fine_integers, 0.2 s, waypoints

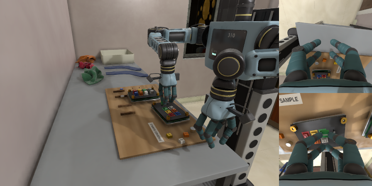R 389 13 79, -6 0 -100, -8 -100 1, 12, tips 19 -14 131, 19 14 131, -19 6 130, -19 -7 130. L 381 313 92, 0 0 -100, 100 9 0, 22, tips 19 19 132, 19 -19 131, -19 -19 131, -19 19 131. Base. Camera 693 629 403, -25 -89 -39, -96 27 0
38862,1322,7880,31345,-1203,-998,1173,1861,-1431,13101,1857,1363,13100,-1857,609,13020,-1857,-665,13023,38130,31291,9248,21239,23134,-4,2217,1884,1937,13157,1857,-1900,13116,-1857,-1927,13087,-1857,1893,13099,0,0,0

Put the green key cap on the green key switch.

37950,1879,7431,31313,1123,-1138,0,1861,-1073,12939,1857,798,12830,-1857,195,12831,-1857,-249,12834,38136,31276,9253,21239,23135,-13,2247,1879,1943,13154,1857,-1909,13111,-1857,-1891,13079,-1857,1823,13090,1,-6,1
